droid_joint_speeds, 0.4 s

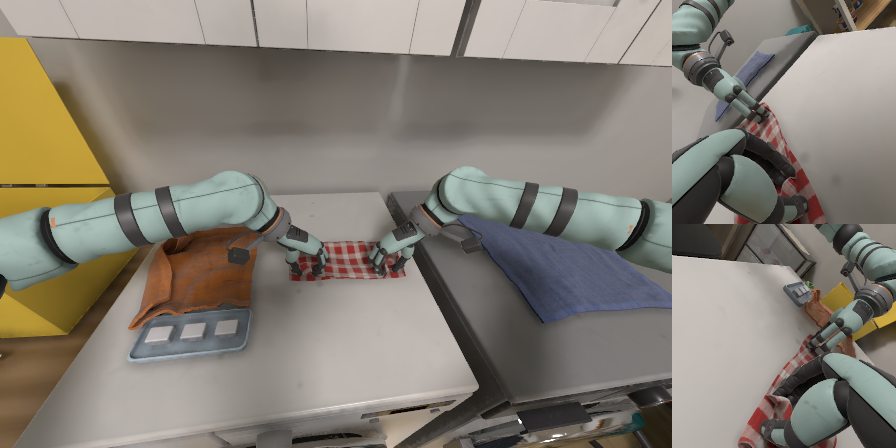R joints 99 76 -80 100 146 -67 -37, 534 -179 104, 0 0 -100, 1 100 0, 20, tips 12 23 105, 18 56 105, 4 55 105. L joints 101 47 -74 91 128 -65 -12, 544 -9 105, 0 0 -100, 0 100 0, 20, tips 13 -23 104, 17 -56 105, 3 -56 105. Torso joints 122. Base. Head -8 22. Camera 245 -14 474, 76 -13 -63, -13 -99 4

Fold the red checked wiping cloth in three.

[-0.01, 0.02, 0.01, -0.01, 0.02, -0.02, -0.02, 0.60, 0.002, -0.009, 0.000, 0.001, 0.016, 0.000, -0.001, 0.010, 0.000, 0.03, 0.03, -0.05, 0.01, 0.04, 0.04, -0.04, 0.62, 0.000, 0.009, 0.000, 0.000, -0.011, 0.000, 0.000, -0.011, 0.000, 0.000, 0.000, 0.000, 0.000, 0.00, 0.00]
